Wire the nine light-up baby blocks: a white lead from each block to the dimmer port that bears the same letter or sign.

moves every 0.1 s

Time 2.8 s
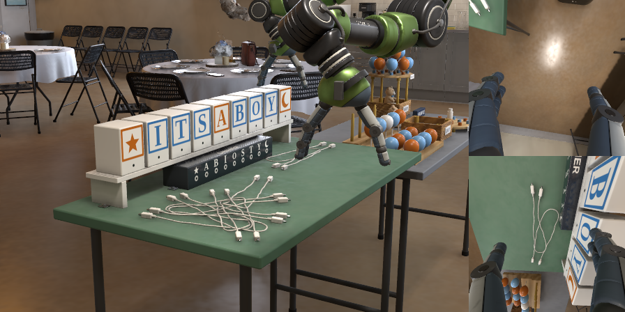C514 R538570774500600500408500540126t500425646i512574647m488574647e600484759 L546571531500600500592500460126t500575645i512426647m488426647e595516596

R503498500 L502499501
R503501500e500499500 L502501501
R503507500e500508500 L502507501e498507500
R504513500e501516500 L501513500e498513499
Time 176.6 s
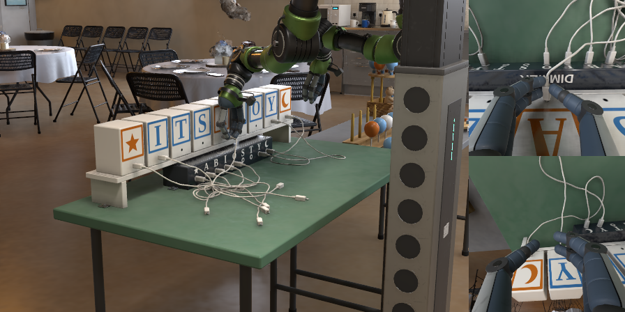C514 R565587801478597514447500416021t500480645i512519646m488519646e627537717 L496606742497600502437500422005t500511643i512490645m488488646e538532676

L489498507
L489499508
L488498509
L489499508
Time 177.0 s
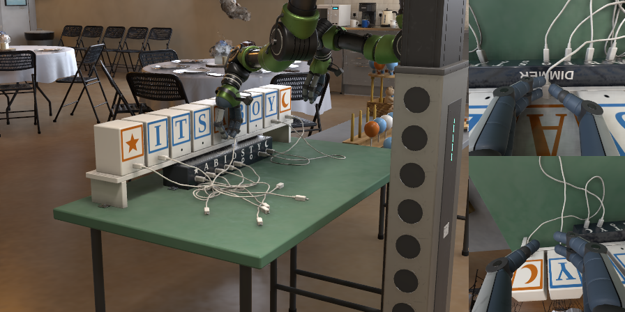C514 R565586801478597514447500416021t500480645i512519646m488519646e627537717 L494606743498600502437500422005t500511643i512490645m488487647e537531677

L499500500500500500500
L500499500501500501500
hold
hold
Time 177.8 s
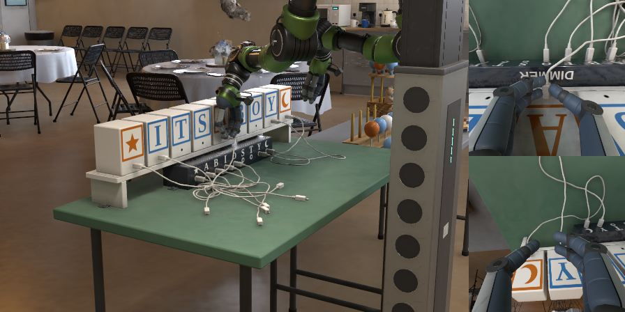C514 R565587801478597514447500416021t500480645i512519646m488519646e627537717 L494606743496600503437500422005t500511643i512490645m488487647e538532677

L501499500501500501500
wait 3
Lt500490496i500507497m500510495
Lt500497499i500501499m500504497
Lt500506501i500494501m500497499
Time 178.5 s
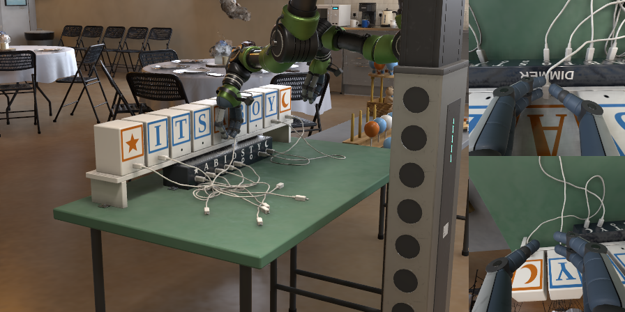C514 R565587801478597514447500415021t500480645i512519646m488519646e627537716 L494606743496600503437500422006t500512643i512490645m488487646e538532676

Lt500508502i500491502m500494500
Lt500508502i500491502m500494501
L500499499
Li500498500m500498500
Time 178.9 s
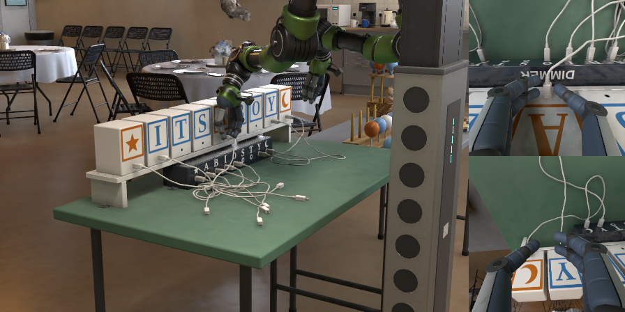C514 R565587801478597514447500416021t500480645i512519646m488519646e628537716 L495606743496600503437500422021t500520645i512481647m488482647e538532676

Lt500501500
R499505493500505500500 Lt500499500
R497517483499514500500 Lt500499500
R494529470499525499500 L502493495
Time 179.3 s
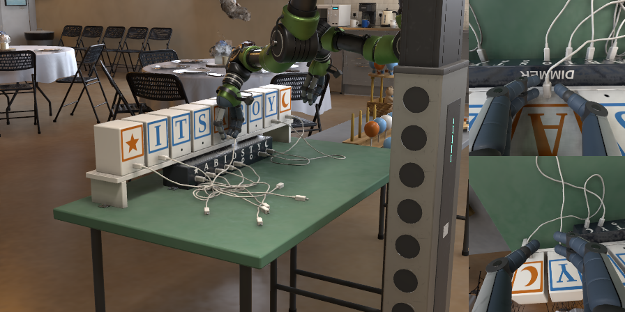C514 R564589799479597514442499419021t500480645i512519646m488519646e628537717 L494605743496600503437500422021t500520646i512481646m488481646e538532676

R491537460499533499500 L503481488
R489537451500538503500 L498474475
R489532443502540509500 L488477458501499501500
R489524437503541515500 L479485445502498502500
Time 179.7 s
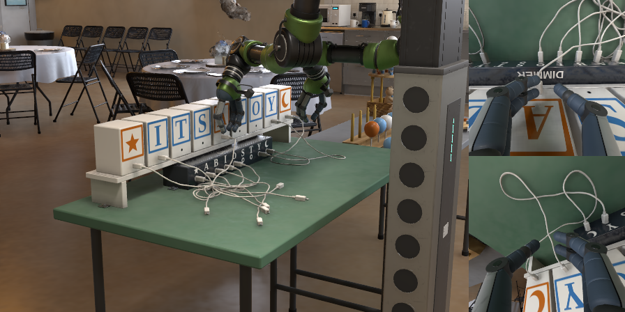C514 R561602784483596522413496450021t500480645i512519646m488519646e632537723 L494599736496600504437500422021t500519646i512481646m488481646e540535668

R490516434503541519500 L475489438502498502500
R489510432501541519500 L474490437502498502500
R489508432497540518500 L473490437501499502500
R488507433493540515500 L473491438501498503500
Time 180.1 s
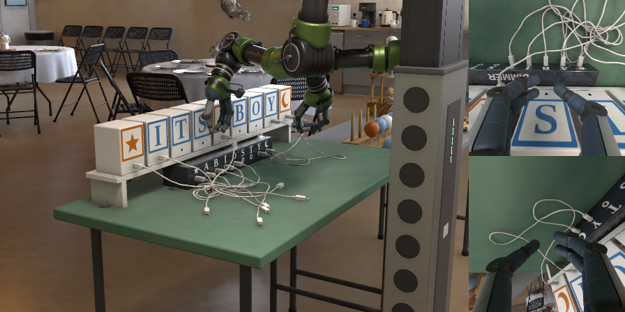C514 R557606761476591535403476496021t500480645i512519646m488519646e638536730 L485595714494600506439501421021t500519646i512481646m488481646e545539651

R487507433489539512500 L473491438501498503500
R487506433486539508500 L473491438501498503500
R486506433483539504500 L473491438501499503500
R486506433482540499500 L474491438501499503500
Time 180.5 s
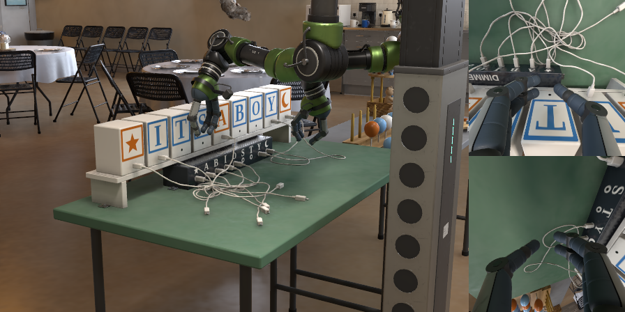C514 R554609738483593533416469544021t500480645i512519646m488519646e633537736 L476592693491599508440501420021t500519646i512481646m488481646e552540640

R485506433480540495500 L474491437501498503500
R484506433481541492500 L474490438501498503500
R484506434482541490500 L473490438501498503500
R484506434485542492500 L473491439501498503500
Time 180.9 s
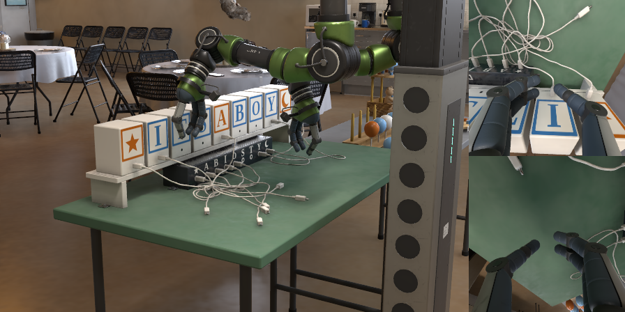C514 R550612715504598517445488583021t500480645i512519646m488519646e622539736 L467589671488599510442501419021t500519646i512481646m488481646e559540636

R485506434490542497500 L473491438501498503500
R485506433495542502500 L474491438501498503500
R486506432497542504500 L474490438501499503500
R486506433498542504500 L474490438501499503500
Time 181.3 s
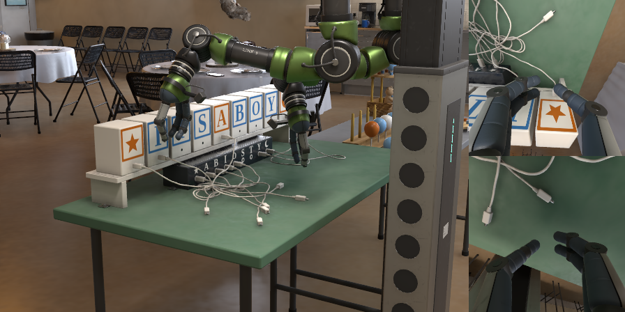C514 R546614692512599506491495599021t500480645i512519646m488519646e617540736 L458586649485598511443501418021t500519646i512481646m488481646e561540638

R486505434499542504500 L473490439501498503500
R487505439499539504500 L473491439501498503500
R489504447499533504500 L473491439501498503500
R491502462498523504500 L474490438501498503500
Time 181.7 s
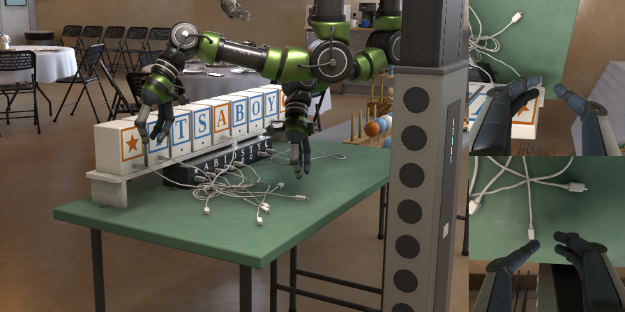C514 R543617671511599502537494593021t500480645i512519646m488519646e612540734 L449583627482597513445501417021t500519646i512481646m488481646e554540641

R495500478498513503500 L474489439501498503500
L477490444
L481492453501499502500
L487494467
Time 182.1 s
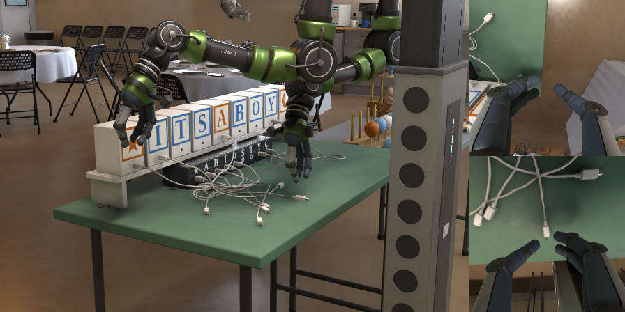C514 R541617665509600499547497588021t500480645i512519646m488519646e610540733 L441580607479597514446501416021t500519646i512481646m488481646e544540638

L494496482
hold
hold
hold
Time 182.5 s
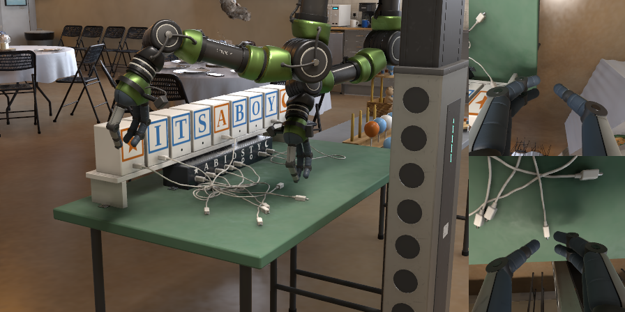C514 R541617665508600499547497588021t500480645i512519646m488519646e611540733 L439579602478596515447501415021t500519646i512481646m488481646e541539637

L501499501
hold
R501500501 L501499501
R502500502
hold
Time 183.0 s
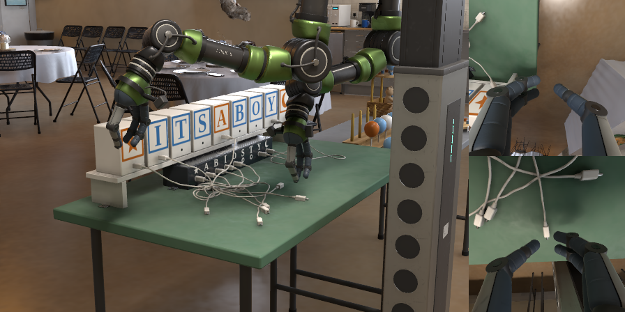C514 R541617665508600499547497588021t500480645i512519646m488519646e611540734 L439579602478596515447501415021t500519646i512481646m488481646e541539637

L502499502
hold
L501499501
hold
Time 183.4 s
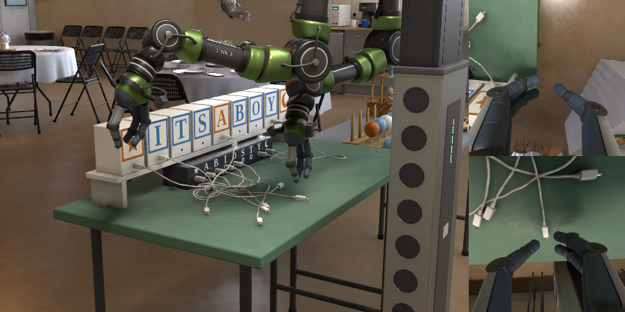C514 R542617665508600499547497588021t500480645i512519646m488519646e611540734 L439579603478596514447501415021t500519646i512481646m488481646e541539637

R500505500
R498517501501499500500
R498526501501498499500
R498531501
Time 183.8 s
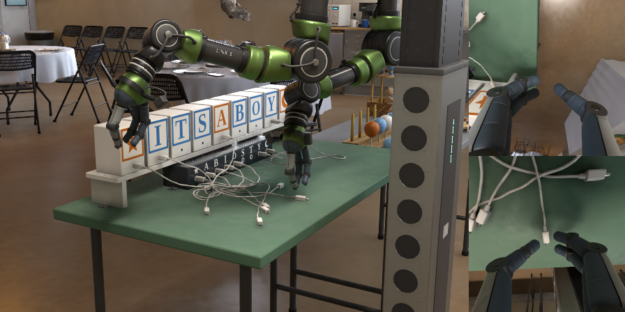C514 R541623665509600500546496589021t500480645i512519646m488519646e609540732 L439579603478596514447501415021t500519646i512481646m488481646e541539637

R499527500t500505500i500495500m500496500
R500522500
R501514500t500505500i500495500
R502508501t500505500i500495500m500496500
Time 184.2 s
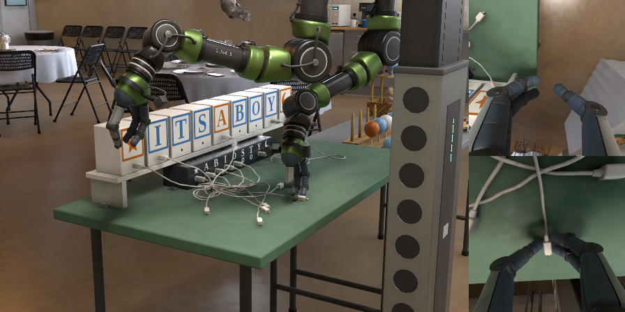C514 R540630665509600500546496589012t500485645i512514647m488515646e606540730 L439579603478596514447501415021t500519646i512481646m488481646e541539637

Rt500505500i500495500m500496500
Rt500504500i500495500
R502502501500499500500t500499500i500495500m500501500
Rt500504498i500497499m500497499
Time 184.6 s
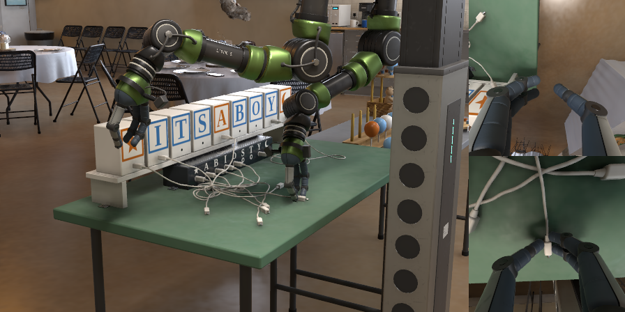C514 R540630665509600500545496589009t500487646i512511647m488515647e606540730 L439579603478596514447501415021t500519646i512481646m488481646e541539637

Rt500510496i500493497m500492497
R502502501t500516493i500490495m500488495
R502495501t500516493i500488495m500488495
R502484501
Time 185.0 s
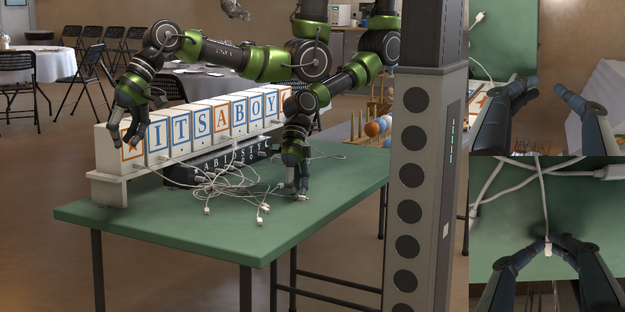C514 R540630665509600500545496589006t500489645i512510646m488514646e606540730 L439579603478596515447501415021t500519646i512481646m488481646e541539637

R502470501
R502460500
R502463500
R502477500
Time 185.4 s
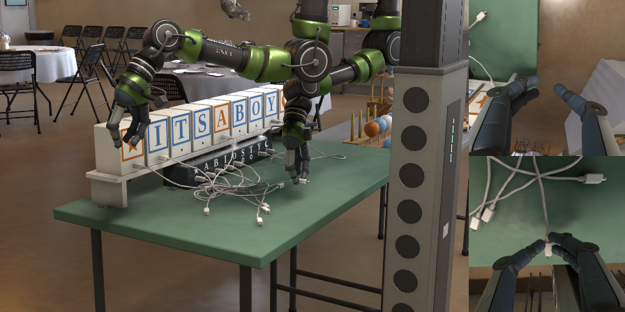C514 R540618665509600500545496589005t500489645i512510646m488514646e609540732 L439579603478596514447501415021t500519646i512481646m488481646e541539637

R501490500
hold
hold
hold
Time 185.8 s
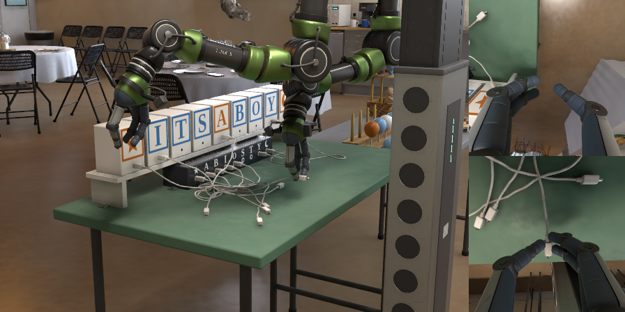C514 R540616665509600500545496589005t500489645i512510646m488514646e610540733 L439579603478596515447501415021t500519646i512481646m488481646e541539637

R506501513500492500500
R512502528500484500500
R518503544500474500500
R522503553500468501500
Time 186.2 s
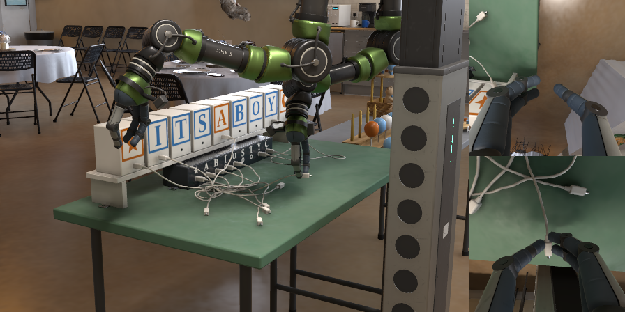C514 R544617676509600502525496597005t500489645i512510646m488514646e613540735 L439579603478596515447501415021t500519646i512481646m488481646e541539637

R524504559499465501500
R524504561499464501500
R521503563499464500500
R517502564500465500500
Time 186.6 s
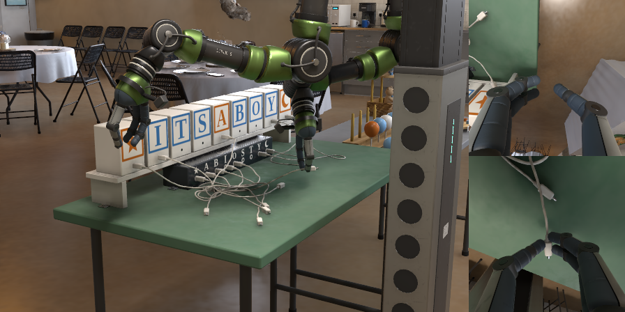C514 R551619698506600504483497598005t500489645i512510646m488514646e623539738 L439579603478596515447501415021t500519646i512481646m488481646e541539637

R512500566500468500500
R508499567500470500500
R506498568501472500500
R505498569503473502500
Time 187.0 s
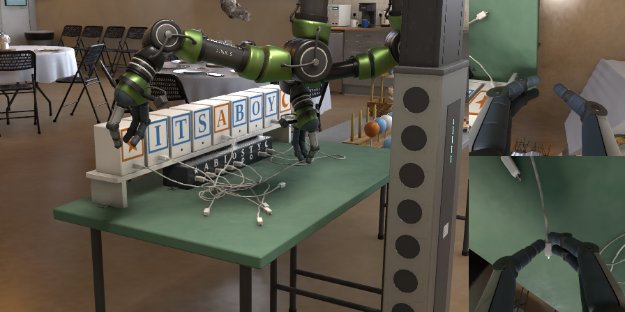C514 R552618721504600504449498586005t500489645i512510646m488514646e625539734 L439579603478596515447501415021t500519646i512481646m488481646e541539637

R505498568507472506500
R504498568511469509500
R500496567514465510500
R494493563515460508500
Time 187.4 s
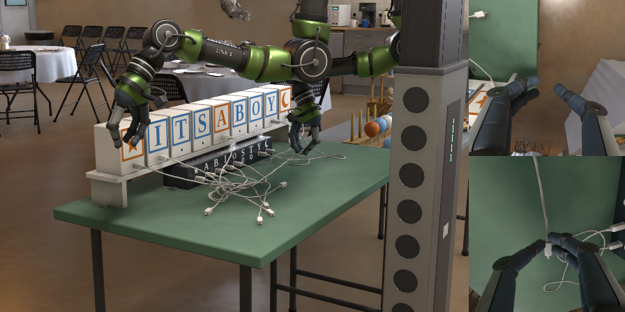C514 R552617744489599513422483560005t500489645i512510646m488514646e626539731 L439579603478596515447501415021t500519646i512481646m488481646e541539637

R483490551515455505500
R473487537515451500500
R468486522515449496500
R467485513514448493500
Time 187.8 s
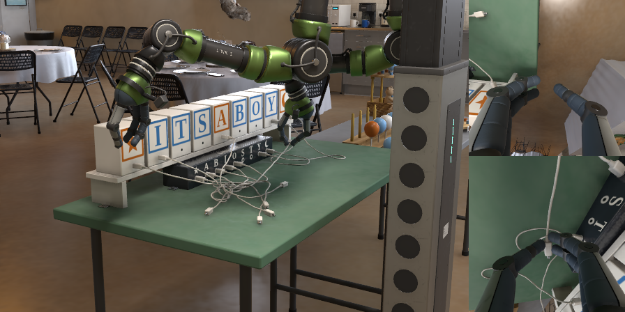C514 R542613756478596519403477504005t500489645i512510646m488514646e621539732 L439579603478596514447501415021t500519646i512481646m488481646e541539637

R468486508510447491500
R468486506507448488500
R467487507504448486500
R464488508502450485500 L502499500
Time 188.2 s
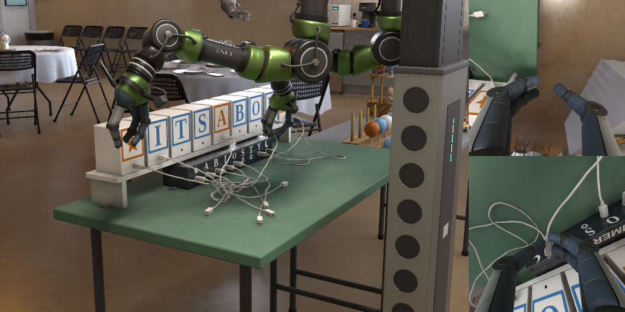C514 R530609758481597514418492443005t500489645i512510646m488514646e613540734 L439579603478596514447501415021t500519646i512481646m488481646e541539637

R461489511499454486500
R460490512497462487500
R464492512496475489500
R472495510496488492500
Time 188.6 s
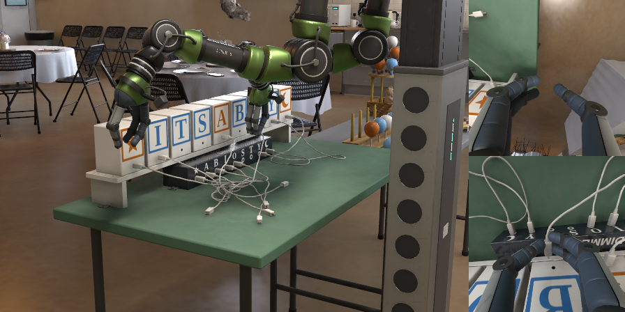C514 R516606761492600505448500415005t500489645i512510646m488514646e599539735 L439579603478596514447501415021t500519646i512481646m488481646e541539637

R484497506
R494498503499499498500
hold
hold
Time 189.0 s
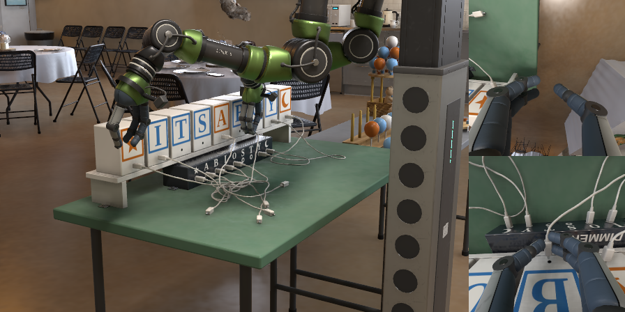C514 R513605762495600504449501414005t500489645i512510646m488514646e592538736 L439579603478596514447501415021t500519646i512481646m488481646e541539637

hold
hold
R500500500
R499500501
R498501502
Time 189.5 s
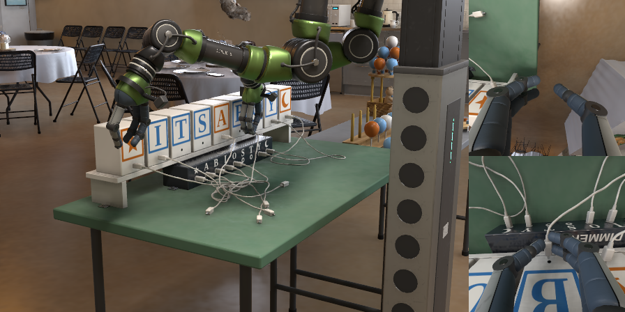C514 R513606762495600504449501414005t500489645i512510646m488514646e592538736 L439579603478596514447501415021t500519646i512481646m488481646e541539637

R497501503
R496500504
R495499504
R495499505
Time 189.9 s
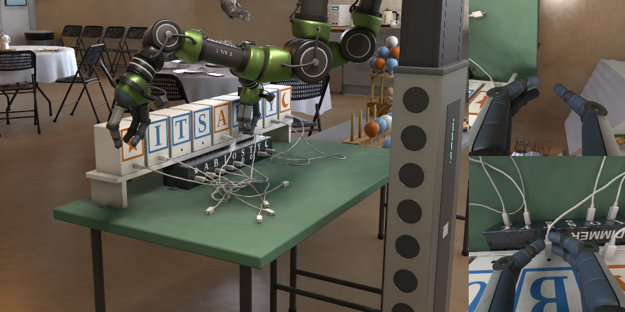C514 R511606763495600504449501414005t500489645i512510646m488514646e590538736 L439579603478596514447501415021t500519646i512481646m488481646e541539637

R495499505
R495499505
R494499505
R493499506
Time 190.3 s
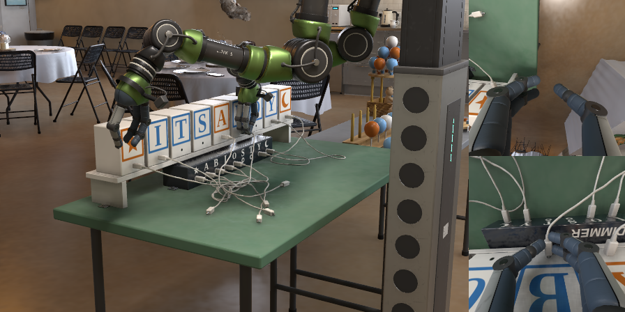C514 R510606764496600503449501414005t500490645i512510646m488514646e588537737 L439579602478596515447501415021t500519646i512481646m488481646e541539637

R492498506500500501500
R491498507
R491499507
R491499507
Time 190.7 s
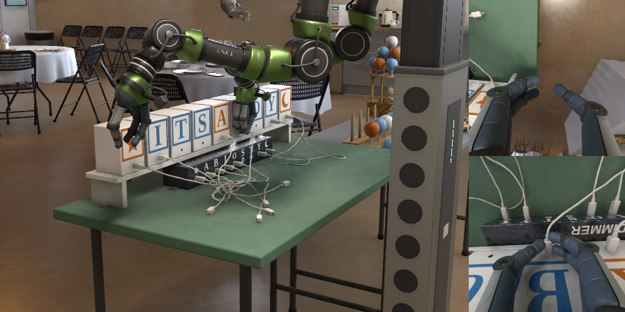C514 R509606765497600503449501414005t500490644i512511646m488514646e586537737 L439579602478596515447501415021t500519646i512481646m488481646e541539637

R489499508
R500500501500500500500
R501500501500500501500
hold
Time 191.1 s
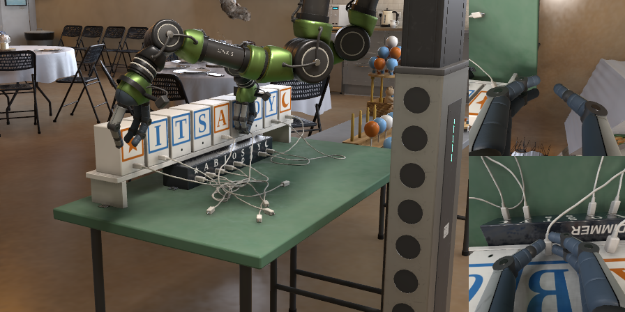C514 R509606765497600503449501414005t500490644i512511646m488514646e586537737 L439579602478596515447501415021t500519646i512481646m488481646e541539637

R500500501
hold
hold
R500499500501500502500
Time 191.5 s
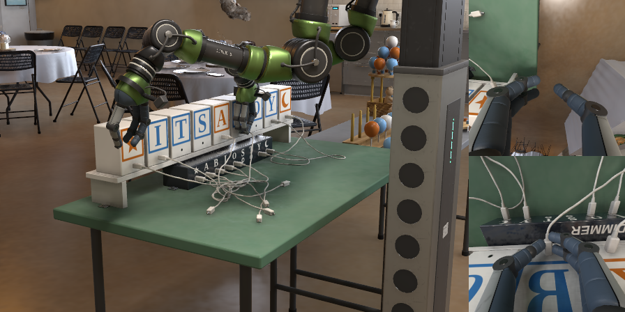C514 R509606765496600502449500414005t500490644i512511646m488514646e586537737 L439579603478596515447501415021t500519646i512481646m488481646e541539637

R501499500
hold
hold
hold
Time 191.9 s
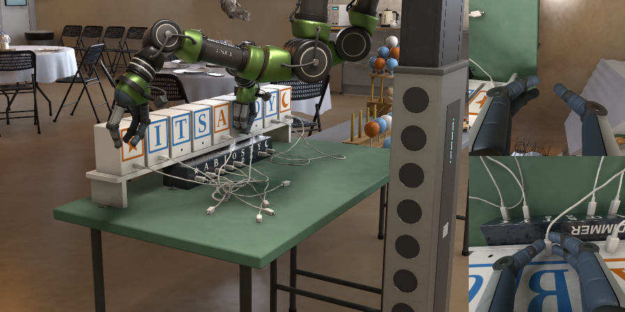C514 R509606765495600503449500414005t500490644i512511646m488514646e587537737 L439579603478596514447501415021t500519646i512481646m488481646e541539637

hold
R501499500t500508496i500493497m500492497
Rt500498499i500501499m500499499
Rt500492501i500507500m500504500
Rt500491501i500508500m500505500
Rt500492501i500508500
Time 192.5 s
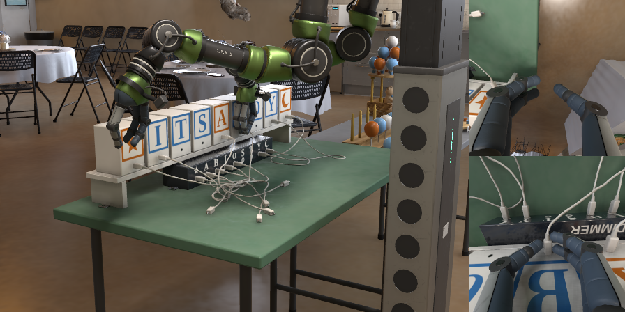C514 R509606765495600503449500414015t500484645i512515646m488517646e587537737 L439579603478596514447501415021t500519646i512481646m488481646e541539637

Rt500496500i500504500
Rt500499500i500501500
hold
Rm500499500
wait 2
R502497499500501501500
R506488494500501506500
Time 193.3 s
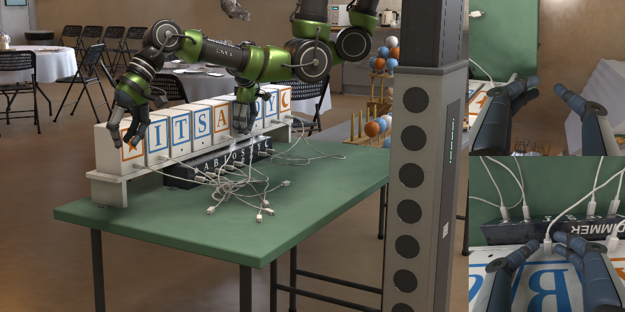C514 R509606765495600503449500414021t500480645i512519646m488518646e588537737 L439579603478596514447501415021t500519646i512481646m488481646e541539637

R512479486501503512500
R518481470500514517500
R522488454497528520500
R524496444493538521500
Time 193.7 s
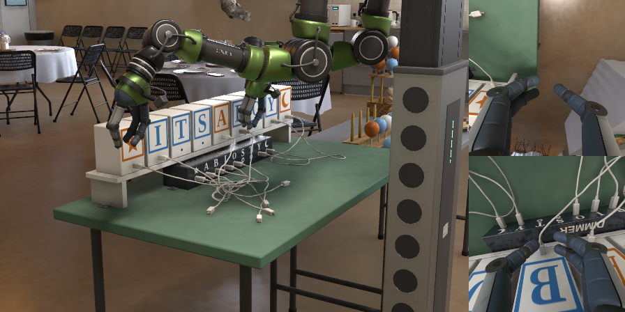C514 R513600756478597505438490422021t500480645i512519646m488518646e601540734 L439579603478596514447501415021t500519646i512481646m488481646e541539637

R524500441490542521500
R523502440487543518500
R523504439485543515500
R522507439484542510500
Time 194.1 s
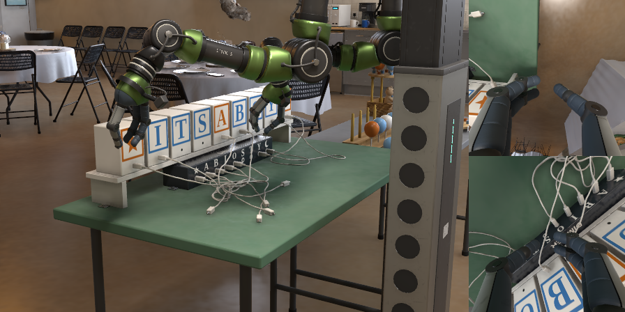C514 R521600735459591508414464465021t500480645i512519646m488518646e614540734 L439579603478596514447501415021t500519646i512481646m488481646e541539637

R522511440483542504500
R520518442483542495500
R518525445483542489500
R516529447485542485500
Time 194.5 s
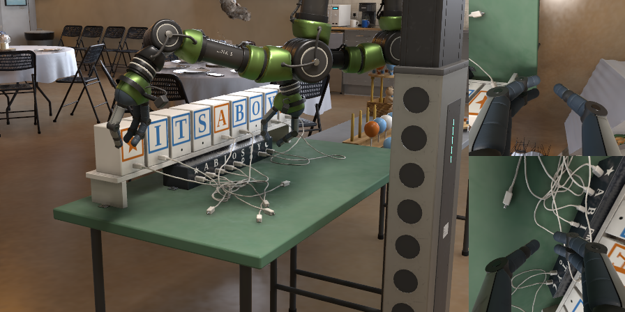C514 R529605715465593511408464518021t500480645i512519646m488518646e615540735 L439579603478596514447501415021t500519646i512481646m488481646e541539637

R515531451487540483500
R512527459490534479500
R508520470493527477500
R504511482496516482500
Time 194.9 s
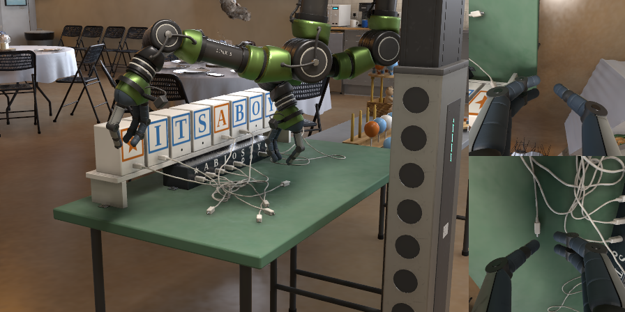C514 R534615701493599510419488558021t500480645i512519646m488518646e604540732 L439579603478597514447501415021t500519646i512481646m488481646e541539637

hold
R502501498
hold
hold
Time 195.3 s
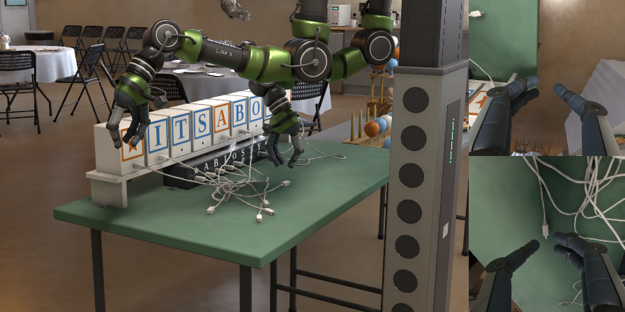C514 R535616699502600509423496563021t500480645i512519646m488518646e600539730 L439579603478596514447501415021t500519646i512481646m488481646e541539637

R500512498499502500500
R498523496499503500500
R497531496499503500500
R498531497t500503500i500497500m500496500
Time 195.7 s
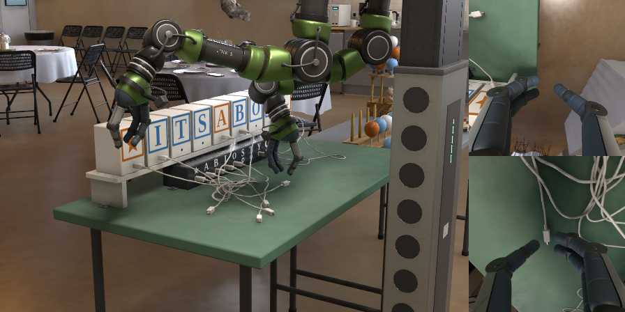C514 R534623698503600508424497565021t500480645i512519646m488518646e597539729 L439579603478596514447501415021t500519646i512481646m488481646e541539637

R500526498t500504500i500496500
R502519499500501500500t500504500i500496500m500495500
R502511500t500504500i500496500m500495500
Rt500504500i500496500m500495500
